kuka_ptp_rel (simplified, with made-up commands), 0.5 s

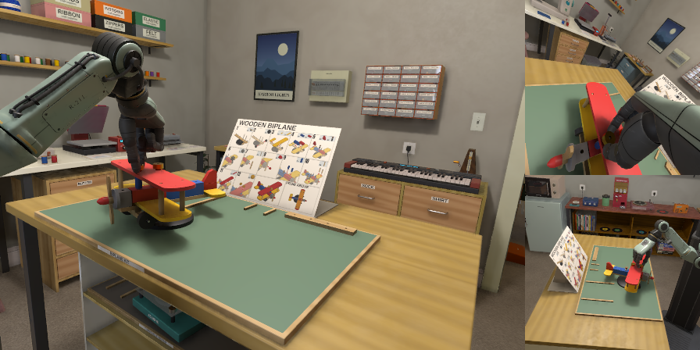R joints 64 -4 133 22 -98 -28, 333 -307 171, 1 0 -100, 89 -45 0, 10, tips 16 36 148, 23 75 150, 8 54 84, -14 50 74. Torso joints 755. Base. Camera -495 -254 332, 89 -40 -22, -40 -91 5

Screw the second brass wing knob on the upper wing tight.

PTP_REL {A1 -0.08, A2 -0.02, A3 -0.06, A4 -0.05, A5 0.09, A6 0.02}
GRIP(17.3)
SET_thumb({thumb_x -6.0, thumb_y -12.9, thumb_z 2.0})
SET_index({index_x 3.4, index_y 12.0, index_z 2.0})
